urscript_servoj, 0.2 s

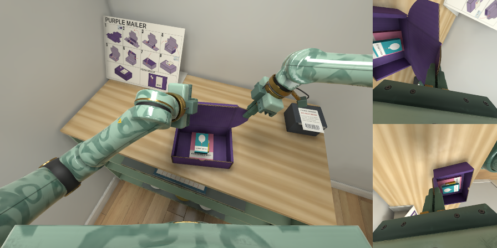R joints 100 52 -113 103 118 -63 -21, 471 -209 967, 5 34 -94, -99 12 -1, 2. L joints 40 15 -54 122 42 -98 -9, 469 -21 1025, 67 -42 -61, 65 -7 76, 2. Torso joints 374. Base. Head 0 55. Camera 125 0 1400, 57 0 -82, 0 -100 0
servoj([1.7396, 0.9081, -1.9700, 1.8008, 2.0512, -1.0964, -0.3745]) # right
rq_move(250) # right
servoj([0.6939, 0.2702, -0.9403, 2.1288, 0.7346, -1.7041, -0.1591]) # left
rq_move(250) # left
set_torso([0.374])
set_base([0.000, 0.000, 0.0000])
set_head([0.0016, 0.9615])

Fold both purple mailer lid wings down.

servoj([1.7369, 0.9074, -1.9673, 1.7946, 2.0662, -1.0988, -0.3825]) # right
rq_move(255) # right
servoj([0.6914, 0.2729, -0.9411, 2.1292, 0.7334, -1.6976, -0.1596]) # left
rq_move(255) # left
set_base([0.000, 0.000, 0.0005])
